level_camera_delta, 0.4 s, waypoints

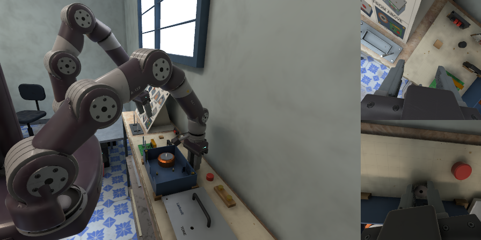R 78 450 617, 1 100 0, 62 0 -79, 25. L -168 328 885, 21 95 23, 73 1 -69, 61. Base. Camera 1336, 2 38 93, 100 -5 0

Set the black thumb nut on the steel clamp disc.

R484429505504451493493 L500500500 B500500500
